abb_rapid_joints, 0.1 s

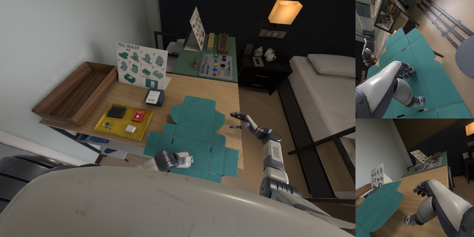R joints 18 17 9 51 99 -65 -38, 584 -248 944, 8 91 -40, 98 0 20, 73, tips 15 3 125, 21 90 126, 4 91 125, -12 92 122, -28 93 108. L joints -10 22 -48 120 5 -67 -35, 280 34 897, 27 25 -93, -18 96 21, 68, tips 15 -5 124, 20 -88 125, 4 -88 125, -12 -89 122, -27 -89 109. Torso joints 904. Base. Head 11 57. Camera 117 14 1601, 53 11 -84, 20 -98 0
T_ROB_R: MoveAbsJ [18.0,17.5,9.4,50.6,99.4,-65.2,-38.3], vmax, fine, tool0;
T_ROB_R: g_MoveTo 72.9;
T_ROB_R: Set_thumb [15.1,2.6,124.7];
T_ROB_R: Set_index [21.2,90.3,125.7];
T_ROB_R: Set_middle [4.1,90.7,125.2];
T_ROB_R: Set_ring [-12.3,91.6,121.6];
T_ROB_R: Set_little [-28.1,93.2,107.8];
T_ROB_L: MoveAbsJ [-10.2,22.2,-48.2,120.3,5.1,-67.0,-34.8], vmax, fine, tool0;
T_ROB_L: g_MoveTo 67.7;
T_ROB_L: Set_thumb [15.3,-5.3,124.2];
T_ROB_L: Set_index [20.3,-87.6,125.3];
T_ROB_L: Set_middle [4.2,-88.4,125.2];
T_ROB_L: Set_ring [-12.2,-88.9,121.5];
T_ROB_L: Set_little [-27.0,-89.4,109.1];
Set_torso [903.7];
Set_base [0.0,0.0,0.0];
Set_head [11.4,57.4];

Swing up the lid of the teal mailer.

T_ROB_R: MoveAbsJ [22.7,14.1,10.3,41.6,101.0,-64.8,-43.5], vmax, fine, tool0;
T_ROB_R: g_MoveTo 72.8;
T_ROB_R: Set_thumb [15.2,2.4,124.7];
T_ROB_R: Set_index [21.4,90.2,125.7];
T_ROB_R: Set_middle [4.1,90.1,125.2];
T_ROB_R: Set_ring [-12.4,91.6,121.6];
T_ROB_R: Set_little [-28.1,93.1,108.1];
T_ROB_L: MoveAbsJ [-10.3,22.3,-48.2,120.0,5.1,-66.6,-34.8], vmax, fine, tool0;
T_ROB_L: g_MoveTo 68.0;
T_ROB_L: Set_index [20.8,-88.5,125.4];
T_ROB_L: Set_middle [4.2,-88.7,125.2];
T_ROB_L: Set_ring [-12.3,-89.5,121.5];
T_ROB_L: Set_little [-27.2,-91.0,109.0];
Set_base [0.0,-0.2,0.0];
